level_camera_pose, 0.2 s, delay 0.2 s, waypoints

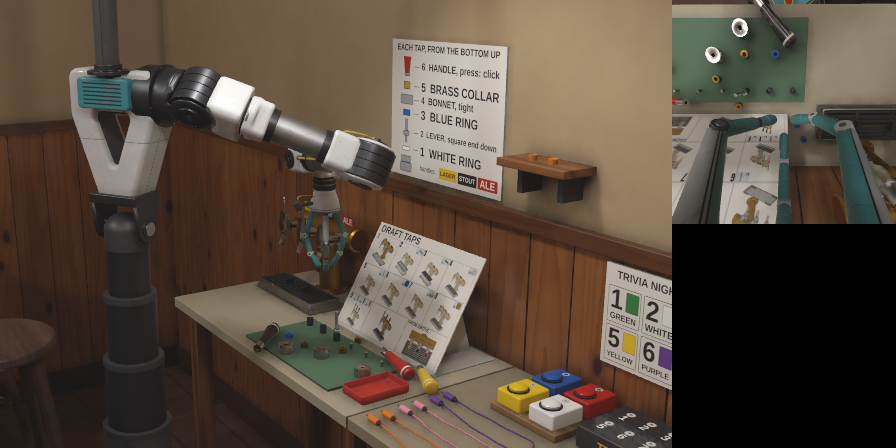R -30 703 2278, 1 100 0, -5 0 100, 25, tips 0 -19 200, 16 9 200, -17 10 200. Base. Camera 882, 0 25 97, 100 0 0
R493676820501600500495500600025t500500500i500500500m500500500 B500500500

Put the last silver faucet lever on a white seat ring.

R498684805502600500495500600025t500501500 B500499500
